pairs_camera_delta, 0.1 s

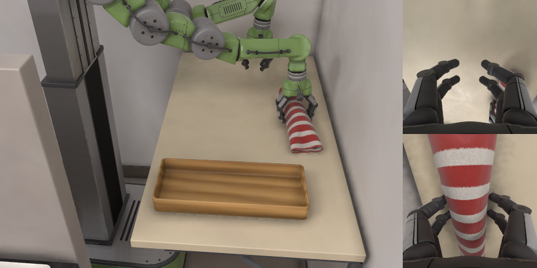R 323 -64 1452, 11 80 59, -99 7 8, 71, tips 19 -44 147, 18 43 147, -18 43 147, -18 -43 147. L 198 -260 1578, -8 79 61, 99 13 -3, 40, tips 18 28 146, 18 -28 147, -18 -28 147, -18 28 146. Base. Camera 1655, -1 -80 -60

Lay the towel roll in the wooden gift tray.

R: position x=+0 y=+0 z=+0 rotation rx=+0.0 ry=+0.1 rz=-0.1 grip=-15 thumb thumb_x=+0 thumb_y=+6 thumb_z=+0 index index_x=+0 index_y=-12 index_z=+0 middle middle_x=+0 middle_y=-12 middle_z=+0 ring ring_x=+0 ring_y=+12 ring_z=+0 | L: position x=+0 y=+0 z=+0 grip=+1 thumb thumb_x=+0 thumb_y=+0 thumb_z=+0 index index_x=+0 index_y=+0 index_z=+0 middle middle_x=+0 middle_y=+0 middle_z=+0 ring ring_x=+0 ring_y=+0 ring_z=+0 | base forward=+0 left=+0 turn_left=+0.0
